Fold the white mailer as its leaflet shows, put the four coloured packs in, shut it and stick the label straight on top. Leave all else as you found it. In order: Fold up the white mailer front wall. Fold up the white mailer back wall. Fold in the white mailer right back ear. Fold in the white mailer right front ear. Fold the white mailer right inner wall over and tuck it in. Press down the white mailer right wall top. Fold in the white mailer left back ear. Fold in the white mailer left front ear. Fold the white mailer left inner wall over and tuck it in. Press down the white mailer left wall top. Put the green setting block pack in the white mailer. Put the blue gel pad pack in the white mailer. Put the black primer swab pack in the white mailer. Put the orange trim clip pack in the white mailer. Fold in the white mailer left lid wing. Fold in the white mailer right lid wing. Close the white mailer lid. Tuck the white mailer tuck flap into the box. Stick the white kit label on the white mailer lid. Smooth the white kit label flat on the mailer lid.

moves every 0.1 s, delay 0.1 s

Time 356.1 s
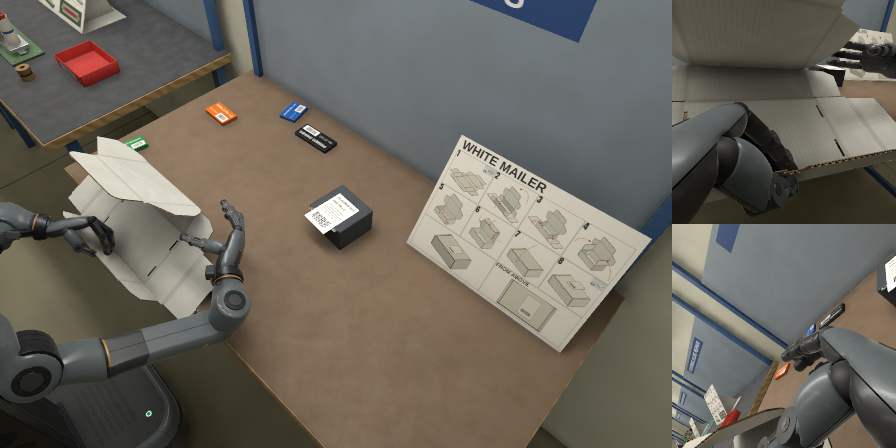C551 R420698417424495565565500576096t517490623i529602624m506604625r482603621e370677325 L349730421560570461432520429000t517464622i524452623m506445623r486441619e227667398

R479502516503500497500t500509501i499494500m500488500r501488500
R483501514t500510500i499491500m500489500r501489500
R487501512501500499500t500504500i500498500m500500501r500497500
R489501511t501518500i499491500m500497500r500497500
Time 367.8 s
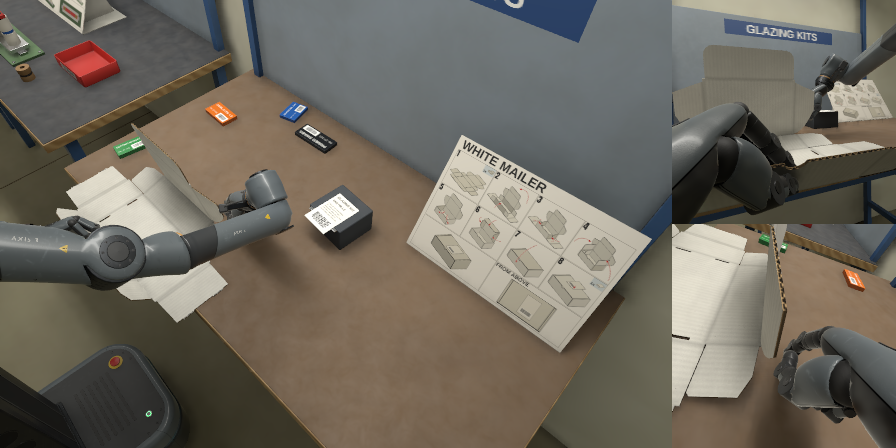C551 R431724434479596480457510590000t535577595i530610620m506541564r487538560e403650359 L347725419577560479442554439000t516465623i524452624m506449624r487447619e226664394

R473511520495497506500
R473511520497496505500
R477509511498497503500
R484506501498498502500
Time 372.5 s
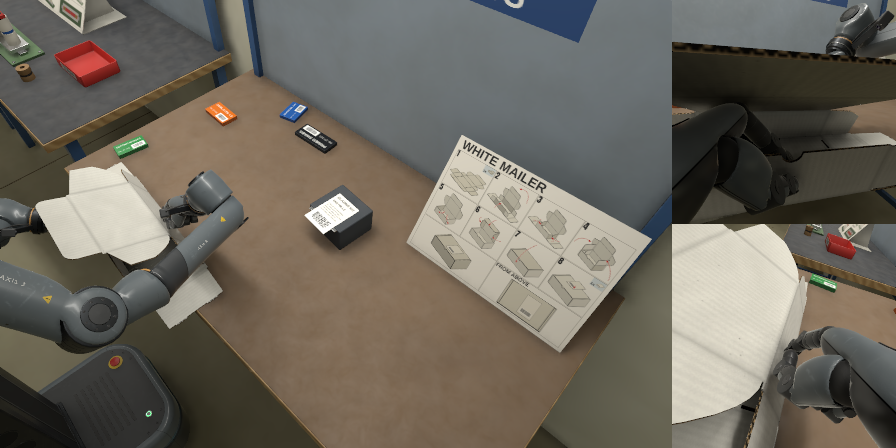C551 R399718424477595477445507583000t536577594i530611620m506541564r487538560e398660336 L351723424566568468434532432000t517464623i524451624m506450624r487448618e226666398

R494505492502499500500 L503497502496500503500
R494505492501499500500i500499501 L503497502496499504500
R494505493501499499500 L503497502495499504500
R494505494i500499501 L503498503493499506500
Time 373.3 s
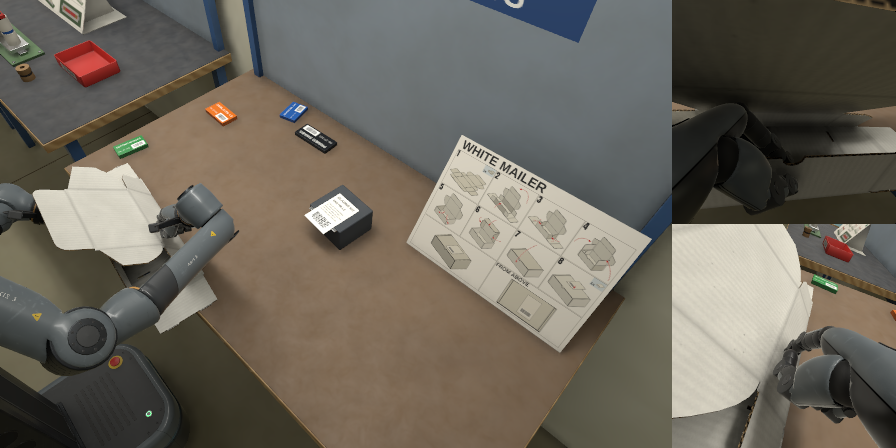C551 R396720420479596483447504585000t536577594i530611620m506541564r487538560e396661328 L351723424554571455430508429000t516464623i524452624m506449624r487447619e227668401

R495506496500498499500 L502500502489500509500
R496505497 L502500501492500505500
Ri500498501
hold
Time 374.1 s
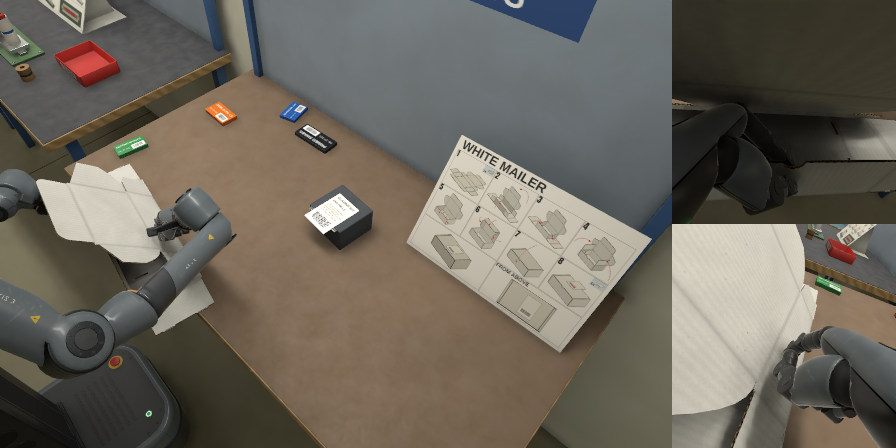C551 R394721419479596482444503583000t536577594i529609621m506541564r487538560e395662328 L352722424544572446432488428000t515465623i523453624m506448624r487444619e230671404

R496505510496491503500 L503501502493500503500
R496505509496492503500 L503501502493499503500
R496505507496493503500 L502501501493499503500
R495506505497495502500i500502499 L502501502493499503500
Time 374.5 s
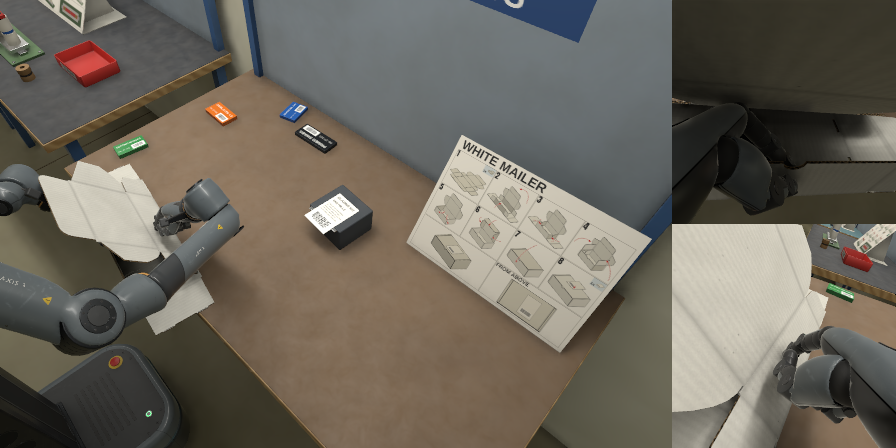C551 R394722423475594477436502577000t536577594i529607622m506541564r487538560e397661337 L352722425539572442432480429000t515465623i523453623m506448624r487445619e232672406

R494507502497496501500 L503501502493499502500t509466484i498524485r500505497
R494508500497497501500i500503498 L503501502493499502500
R494509499497498501500i501504498 L503501503493499503500
R494510498497498500500 L503500503493499503500
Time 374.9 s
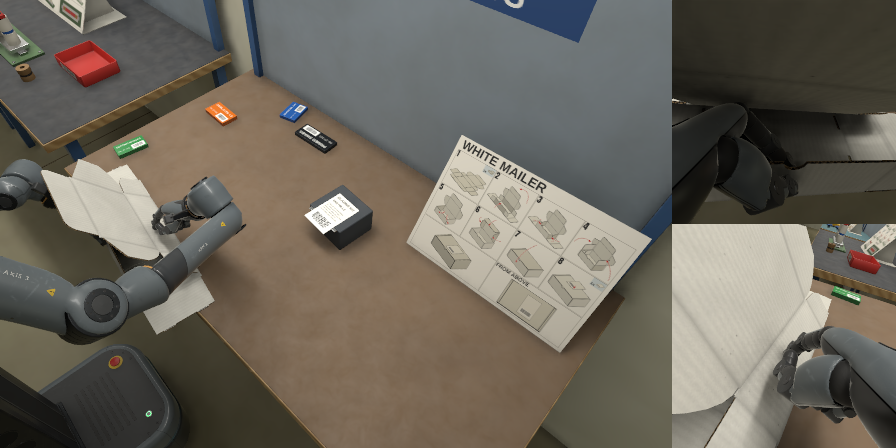C551 R392723424472592474434501575000t536577594i529608621m506541564r487538560e397661341 L353723425535570438434472431000t515465623i523454623m506449624r487445618e234674409

R494510498496498500500i500502499 L503500503494499502500
Ri500501500 L503500503495499500500
hold
R495508499
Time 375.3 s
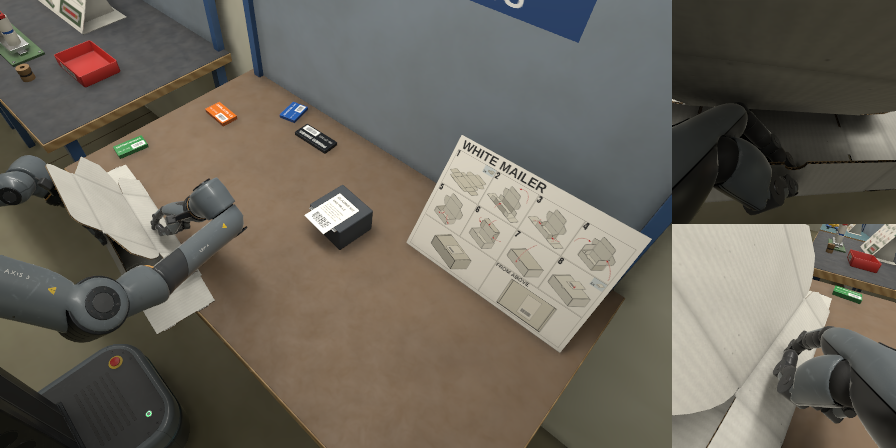C551 R392724424470591473434500575000t536577594i529609620m506541564r487538560e396662343 L353723425532569435435466432000t515465623i523454623m506449624r487446618e236675411

hold
R495508499i500502500
hold
Ri500503500 Lt510465483m500502499r500503499
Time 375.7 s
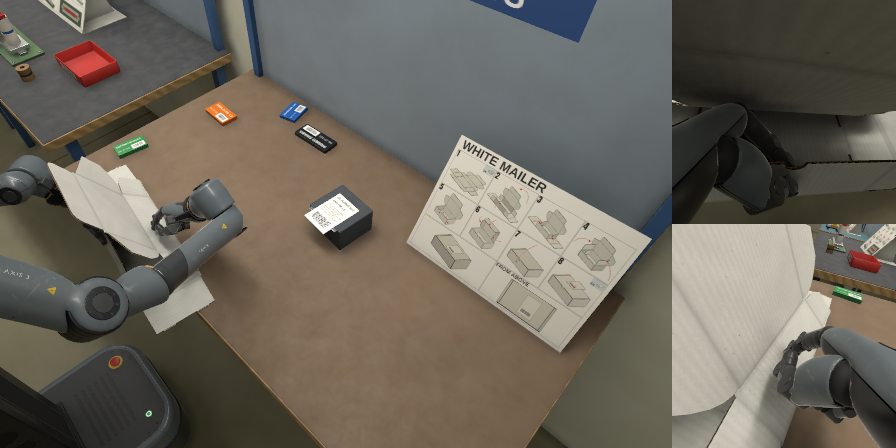C551 R392724424470591473434500575000t536577594i529609621m506541564r487538560e396662343 L353723425532569435435466432000t515465623i523454623m506449624r487446618e236675412

Ri500503499
Ri500503499
Ri501504498
Ri500503499
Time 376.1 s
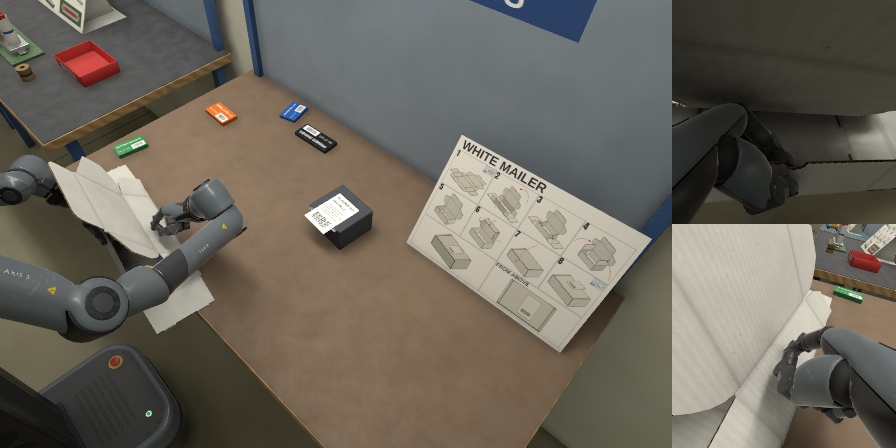C551 R392724424470591473434500575000t536577594i530610621m506541564r487538560e396662343 L353723425532569435435466432000t516465623i523454623m506449624r487446618e236675412

hold
hold
R495506499i500503499 L503500502496502500500
R494506500 L504500503495505503500
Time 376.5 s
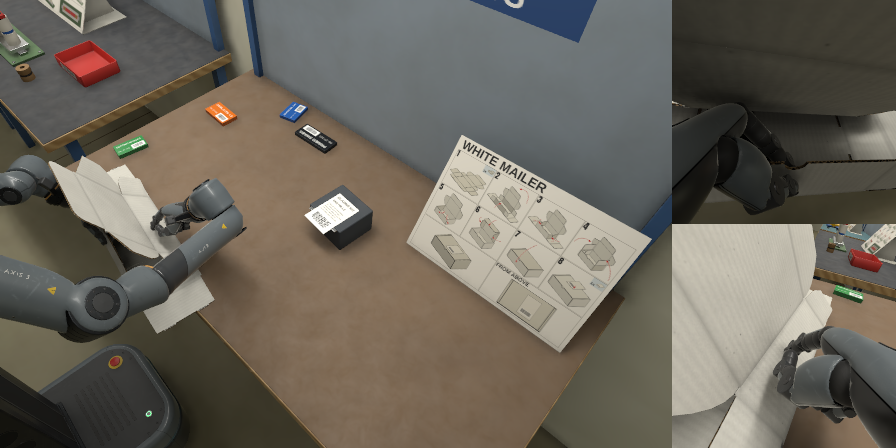C551 R392724424470591472434501575000t536577594i530612620m506541564r487538560e396662343 L353723425532569434435465433000t516465623i523454623m506449624r487446618e236675412

L505500504495507504500
R495506500i500501499 L505500504495508505500
R495506499 L505500504495508505500
R495506499i500499500 L505500504496508505500
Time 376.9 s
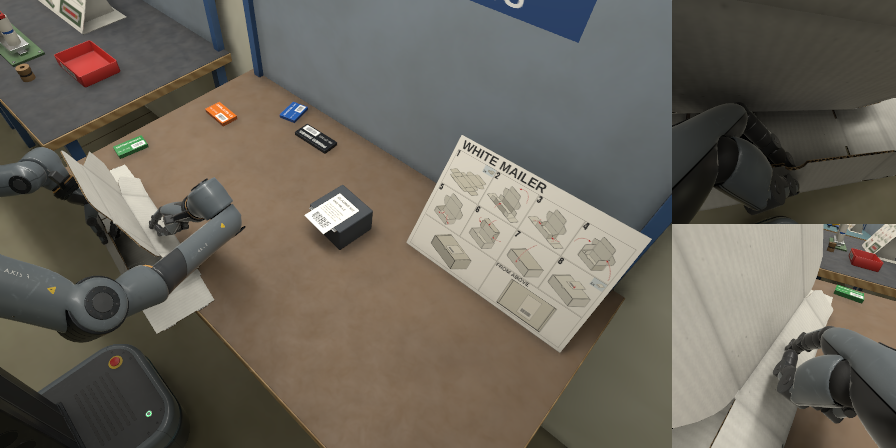C551 R391724424470591472434501575000t536577594i530615619m506541564r487538560e396662343 L353723426519566427431457442000t516465623i523453623m506449624r487447618e240677420

R494507499i500498500 L505500504497508505500
Ri500496501 L505500504497508505500
Ri500496501 L504499504498505504500t507464482i498526484m500502499r500498502
Ri500497501 L503499503
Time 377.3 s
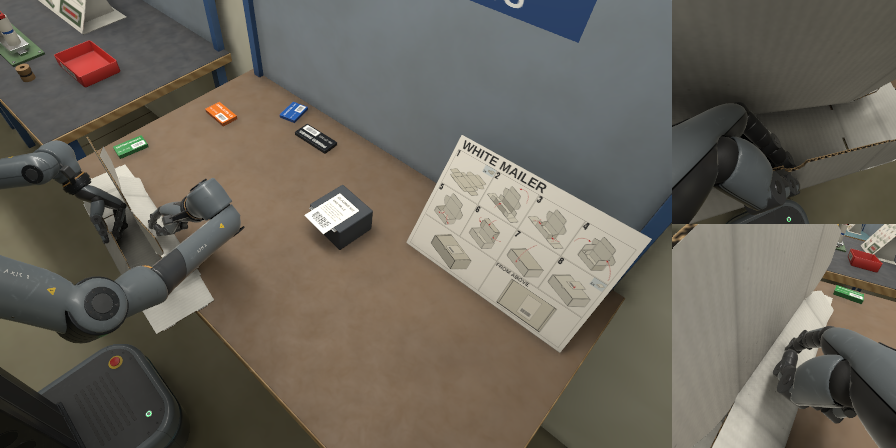C551 R390724424470591473434501575000t536577594i530613619m506541564r487538560e396662342 L354723426507564423429449452000t517466623i523453623m506449624r487448617e245678428

L503499502499501500500
Ri500497501 Lr500501500
Ri500496502
Ri500497502
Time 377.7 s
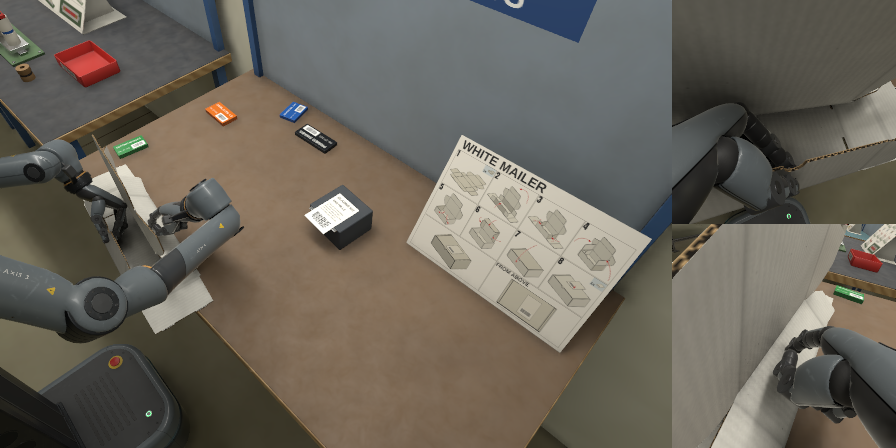C551 R390724424470591473434501575000t536577594i530613619m506541564r487538560e396662342 L354723426506563423429449452000t516466623i523453624m506449624r487447619e246678429

Ri500496502
Ri500495502
Ri499493503
Lr500501500
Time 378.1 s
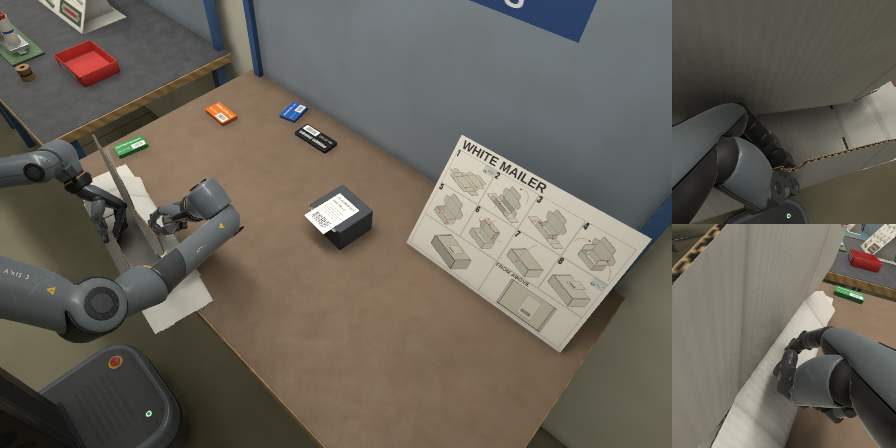C551 R390724424470591473434501575000t536577594i530613619m506541564r487538560e396662342 L354723426506563423429449452000t516466623i523453624m506449624r487447619e246678429

Ri499493503
Ri499492503
hold
Ri499492503 Lr500502500
hold
Ri499491503 Lt509465482i498525484m500501500r500504498
hold
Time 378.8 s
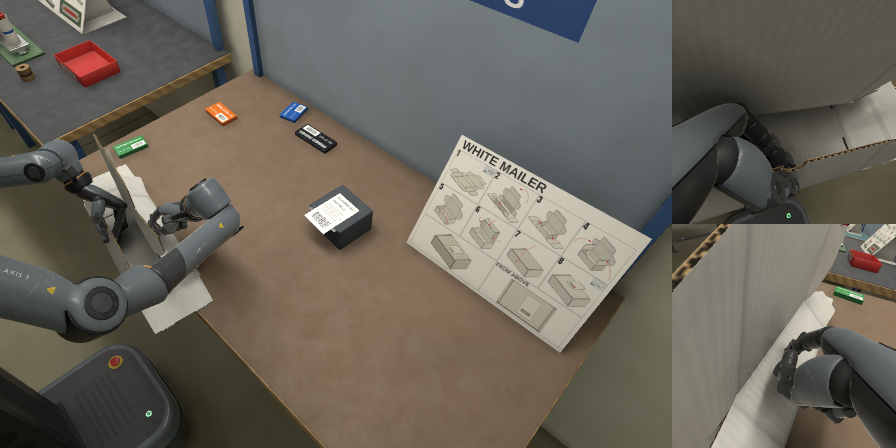C551 R390724424470591473434501575000t536577594i530611620m506541564r487538560e396662342 L354724426506563423429448452000t517466623i523453624m506449624r487449619e246678429

hold
Ri499491503
hold
Ri499491503
hold
Ri499490503
hold
R498507496
R498507496498498498500
R498505496498500498500 L501498500502496497500
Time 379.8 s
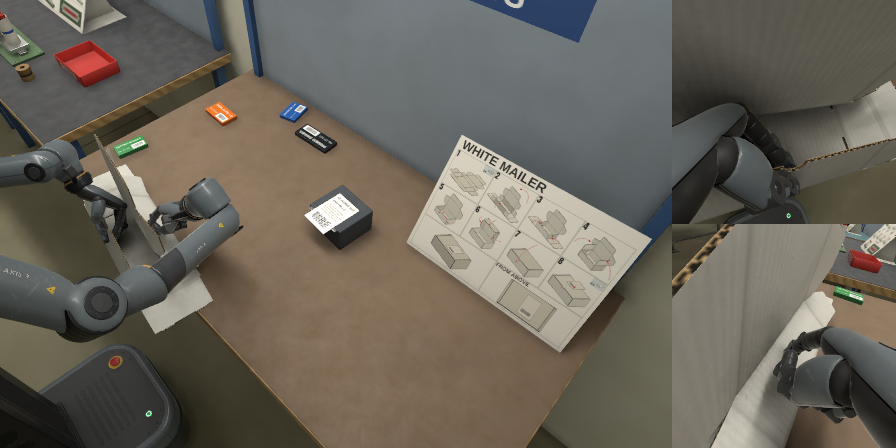C551 R390724425470591473434500575000t536577594i530610620m506541564r487538560e396662343 L354724426506563423429449453000t517466623i523453623m506449624r487450619e246678429

R499503497497502497500 L499497499504492493500
R499501497497504497500 L498496497505490491500
R500500498498504498500i499491503 L498496496505490491500
R501500500498504498500 L497496496505489491500
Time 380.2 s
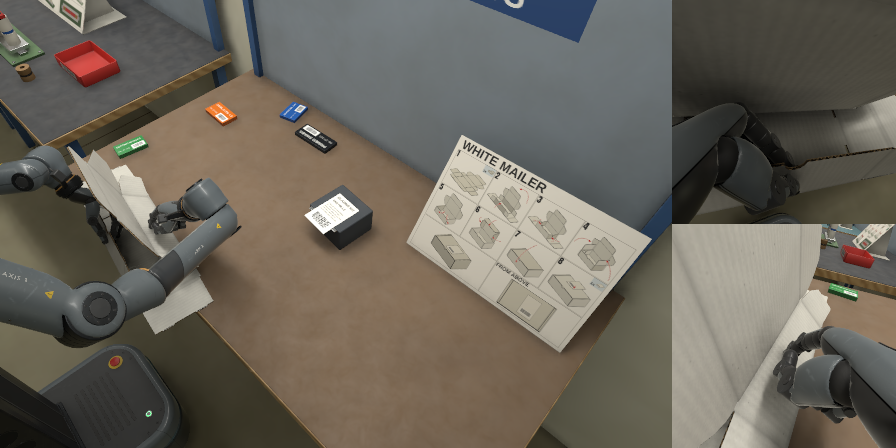C551 R389723424469591474439502579000t536577594i529607622m506541564r487538560e396662340 L353723426521566428430458442000t517465623i523453623m506449624r487449619e241677422

R503499501497503499500i500495502 L497497496505490491500
R504498503 L497498497504493492500
R505497505498500501500 L497499499504497494500
R505496506497500501500i500499500 L498500499504499495500
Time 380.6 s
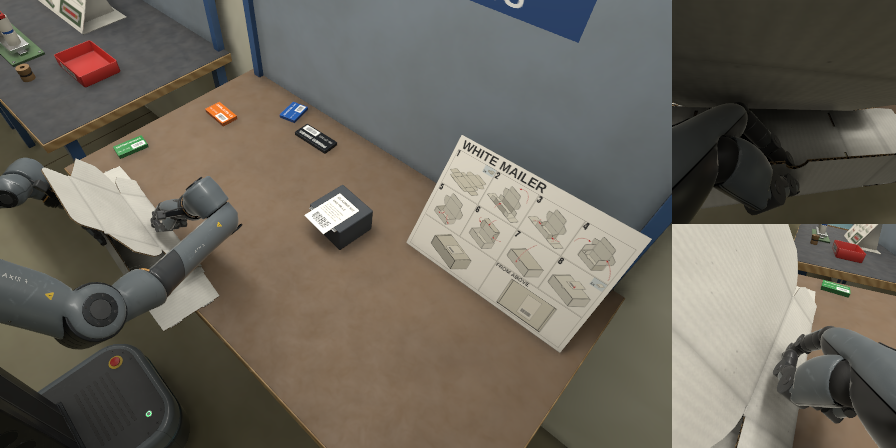C551 R390722425468591473442504581000t536577594i529605623m506541564r487538560e396662340 L353722424536568437433471431000t517465623i523453623m506449624r487448619e235674411

R506495506497500501500 L498500499504499495500
R507495506498500502500i500502499 L498500499504499495500
R507496506498500502500i500499500 L498500498504499495500t507465483i498525485r500504498
R508496506498500501500i500501500
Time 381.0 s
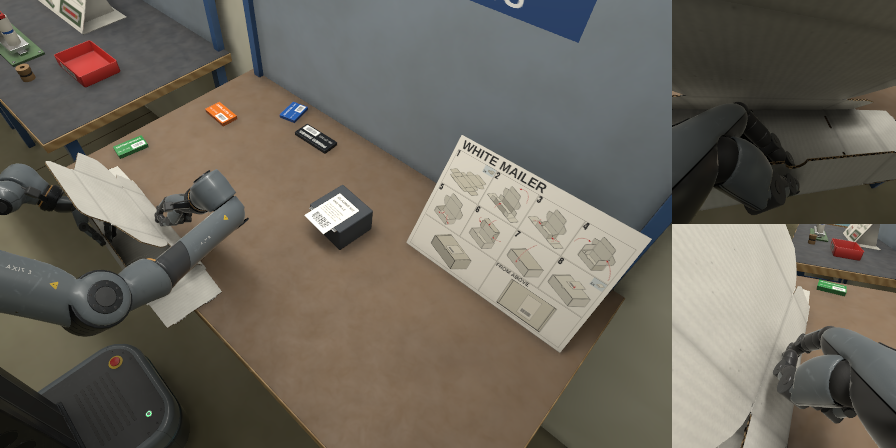C551 R392720427465589470442505581000t536577594i529605622m506541564r487538560e397660344 L352722425541570441432480429000t517465623i523453623m506449624r487448619e232672407

R508497506498501501500i500502500 L499500499501500498500
R509498506498501501500i500502499 L500500500500500499500
R510498505498501501500
R512499503i500501499
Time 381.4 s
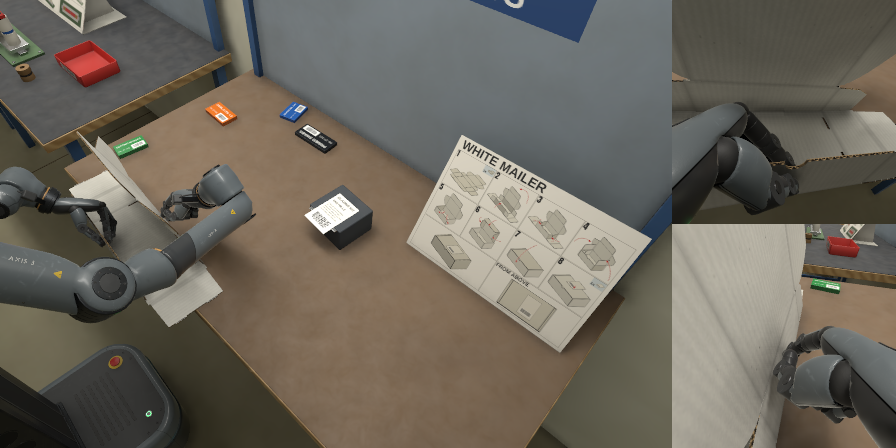C551 R396718430463587467443506582000t536577594i529607622m506541564r487538560e398659349 L352722424543570443432485429000t516465623i523453624m506449624r487448619e231671406

R513501502i500503499
R514501501
R514502500500501499500
R516502495500502498500
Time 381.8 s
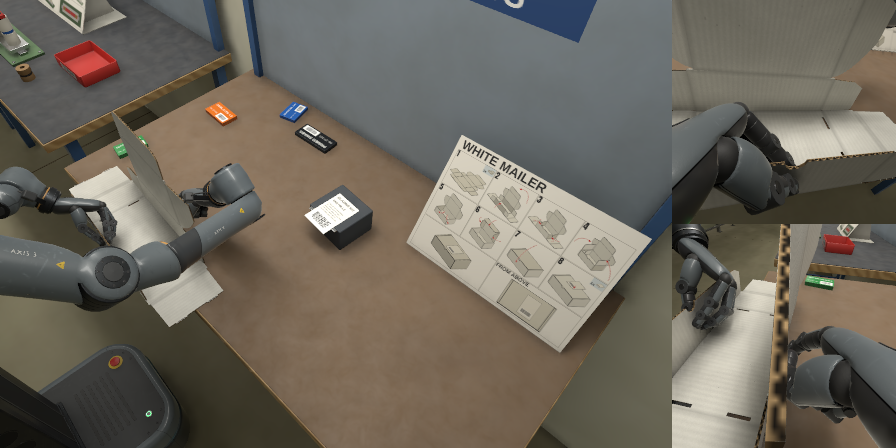C551 R402718431462587467443507582000t536577594i530610621m506541564r487538560e399657353 L352722424543570443432484429000t516465623i523453624m506449624r487448619e231671406

R518503490500502498500
R519504486501502498500
R518504487501502498500
R511503492500501498500
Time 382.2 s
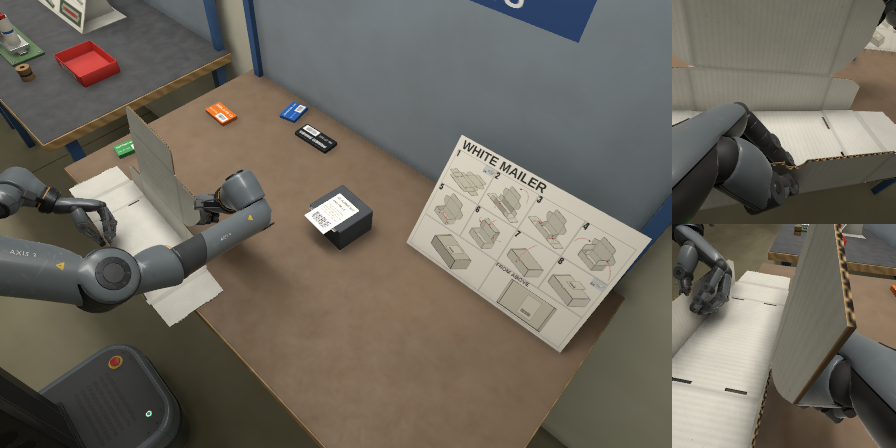C551 R410720426464588469446508584000t536577594i530610621m506541564r487538560e401655352 L352722424543570443432484429000t516465623i523453624m506449624r487448619e231671406

hold
R500500500
hold
R501499499501500499500 L499501500
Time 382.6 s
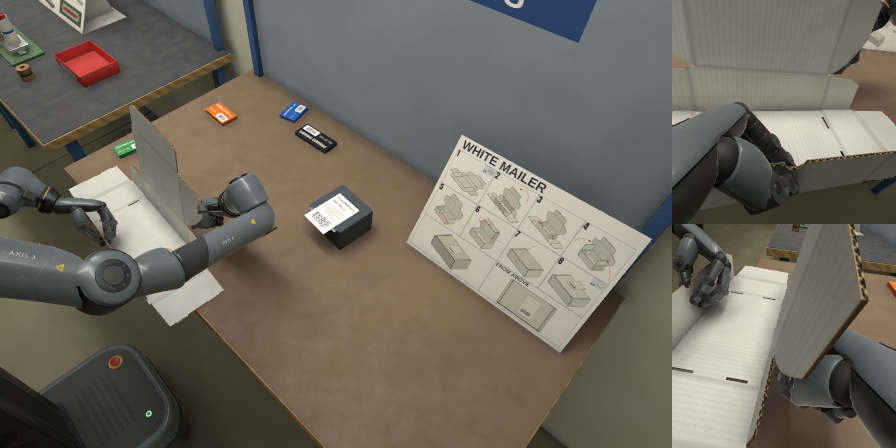C551 R412721425465588469447509584000t536577594i530610621m506541564r487538560e402655351 L352722424543570443432484429000t516465623i523453624m506449624r487447619e231671406

R506495493505498495500e500503485 L498503498503499497500
R512492487509496491500 L497505496506499493500
R515490483511495489500 L496505494507499492500
R514490482511495489500 L496506493508499492500
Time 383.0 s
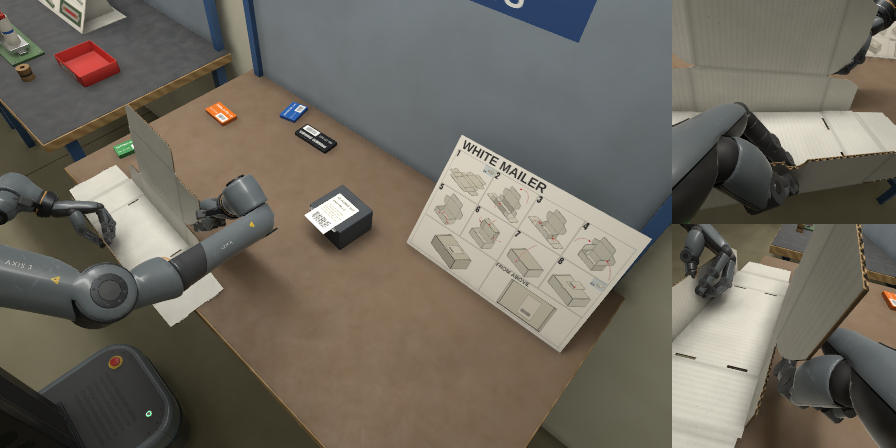C551 R416718422474594476445506583000t536577594i530610621m506541564r487538560e402655344 L351723424548571448432493427000t516465623i523453624m506449624r487447619e229670403

R514490483511495489500 L497507494508499492500
R514491483511495490500 L497507494507499491500
R513492483512496490500 L497507495507499492500
R510494482512497490500 L498508496507499492500
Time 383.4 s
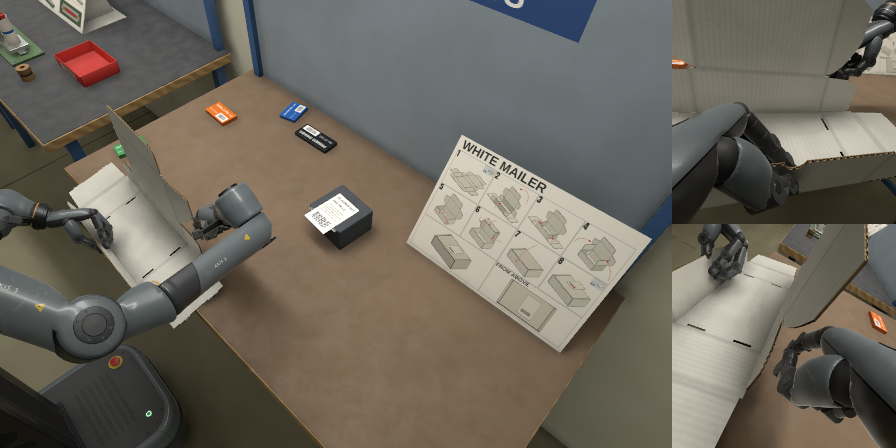C551 R422714415491599491439502579000t536577594i530610621m506541564r487538560e402655330 L350726422557571458433510427000t516465623i523453624m506449624r487447619e227667398

R508495482512498490500 L498507496506499492500
R508495482512498491500 L498507496506499492500
R508495482512498491500 L498507496506499492500
R507496483511499491500 L499507496506499493500
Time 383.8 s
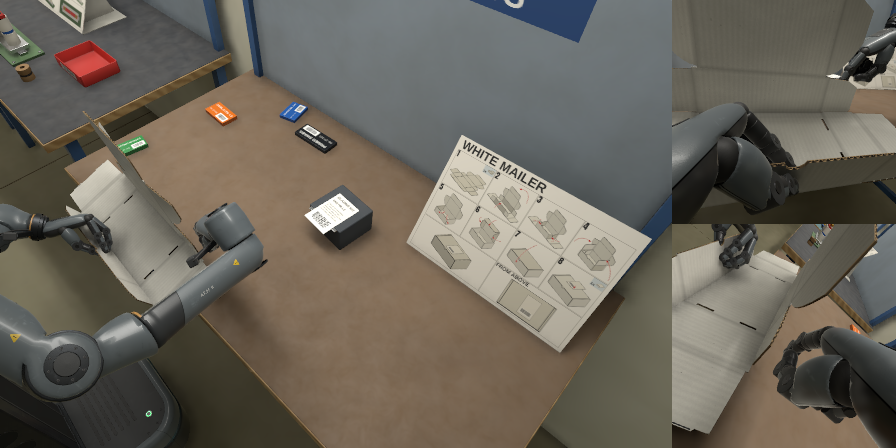C551 R427712408506599509437497577000t536577594i530610621m506541564r487538560e398654316 L349728421565568466435526428000t516465623i523453624m506449624r487447619e227666395

R504498490506499495500 L499505497504499496500
hold
R501500501500500500500
R500500501
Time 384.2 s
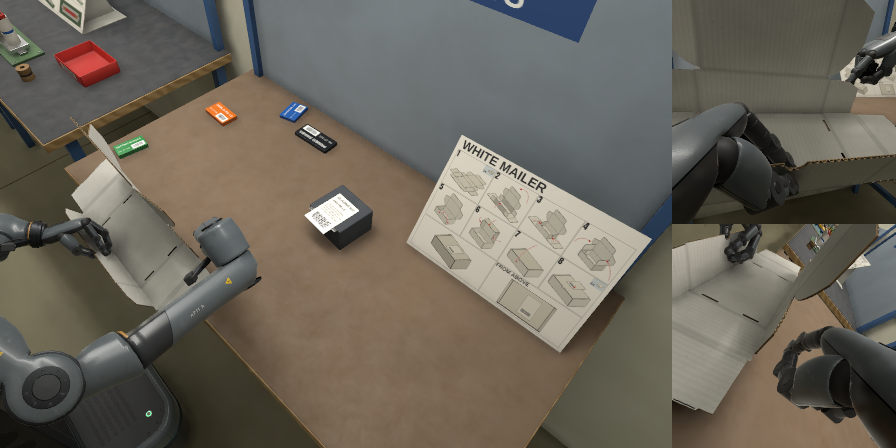C551 R428711404512598517436495576000t536577594i530610621m506541564r487538560e395654309 L349730420569566470437533429000t516465623i523453624m506448624r487446619e228666393

hold
hold
R489498509495501505500
R479496518490502509500e510502520
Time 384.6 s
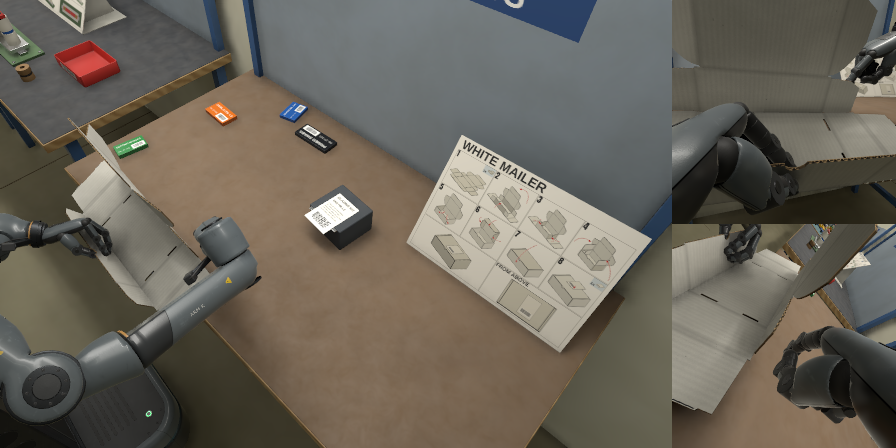C551 R428711405512598516436495577000t536577594i530610621m506541564r487538559e395654309 L349730420569566470437533429000t516465623i523453624m506448624r487446619e228666393

R474495524488503510500
R473496524489503509500
R471495524493501506500
R469496524497500504500
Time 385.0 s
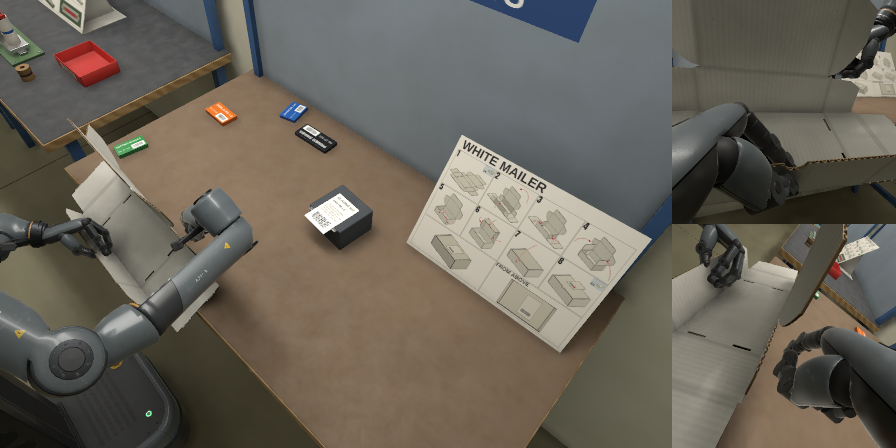C551 R416709414499600500439499579000t536577594i530610621m506541564r487538559e399655318 L349730420568566470437533429000t516465623i523453624m506448624r487446619e228666393

R468496521
R471497516
R475499506
R480501495502500499500
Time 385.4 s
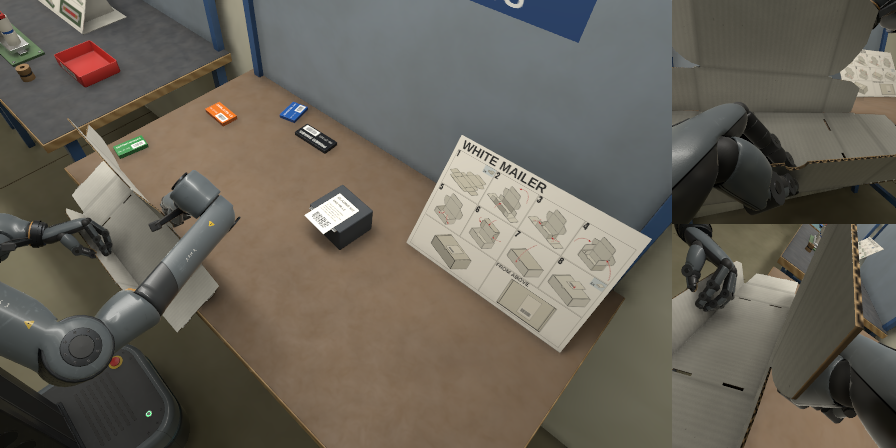C551 R403708422496600499439499579000t536577594i530610621m506541564r487538559e399657323 L349730420568566470437533429000t516465623i523453624m506448624r487446619e228666393

R483504488503500497500 Lt509465483i498524486m500502499
R485507486504500496500
R486510487505500495500t499500500
R487512488505500495500
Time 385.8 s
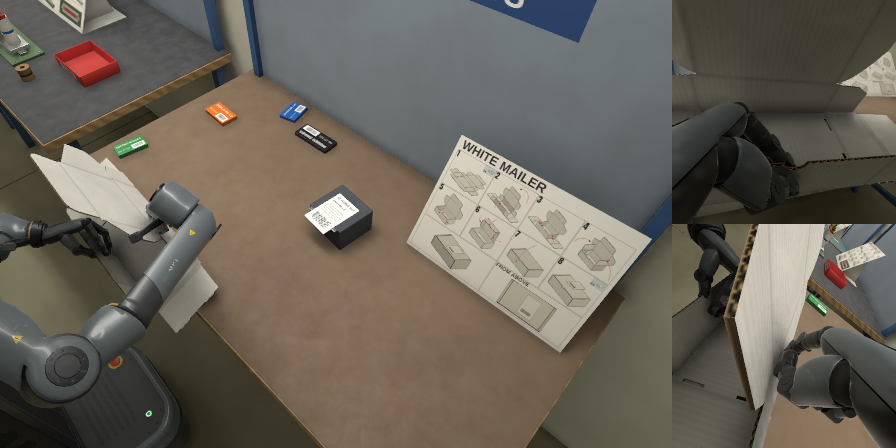C551 R396710417501600503439498579000t536577594i530610621m506541564r487538559e396657316 L349730420568567470437533429000t516465623i523453624m506448624r487446619e228666393

R489514490505500495500
R491515492505500495500
R493514494504500496500
R495512496502499497500t501500500e490505493
